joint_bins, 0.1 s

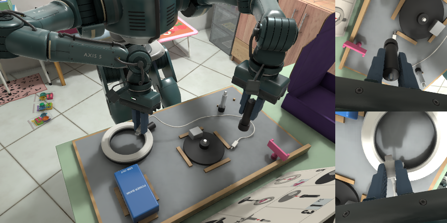R joints 107 46 -112 121 81 -78 -43, 423 -192 66, 21 -11 -97, -86 -49 -14, 15. L joints 106 0 -103 40 -70 93 146, 594 35 179, 1 0 -100, -96 -29 -1, 21. Torso joints 308. Base. Camera 878 -368 598, -62 36 -69, 48 88 3

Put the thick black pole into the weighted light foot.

126 121 128 110 134 131 95 0 128 128 128 128 128 128 128 35 128 128 128 128
